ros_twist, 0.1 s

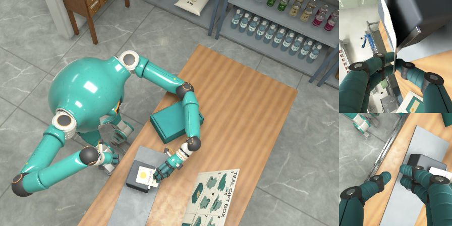R 364 -219 181, 3 31 -95, 72 66 24, 13, tips 0 -16 145, 12 15 147, -12 15 147. L 570 -135 108, -17 -90 -41, 32 34 -88, 0, tips 0 6 144, 12 -6 146, -12 -6 146. Base. Camera 803 -440 1572, -25 37 -89, 79 61 4

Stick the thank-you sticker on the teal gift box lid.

right_twist: {linear: {x: 0.000, y: 0.000, z: 0.000}, angular: {x: 0.00, y: 0.00, z: 0.00}}
right_gripper: {position: 0.014}
right_thumb: {thumb_x: 0.000, thumb_y: 0.000, thumb_z: 0.000}
right_index: {index_x: 0.000, index_y: 0.000, index_z: 0.000}
right_middle: {middle_x: 0.000, middle_y: 0.000, middle_z: 0.000}
left_twist: {linear: {x: 0.016, y: 0.019, z: 0.103}, angular: {x: 0.09, y: -0.17, z: 0.00}}
left_gripper: {position: 0.000}
left_thumb: {thumb_x: 0.000, thumb_y: 0.000, thumb_z: 0.000}
left_index: {index_x: 0.000, index_y: 0.000, index_z: 0.000}
left_middle: {middle_x: 0.000, middle_y: 0.000, middle_z: 0.000}
cmd_vel: {linear: {x: 0.000, y: 0.000}, angular: {z: 0.00}}
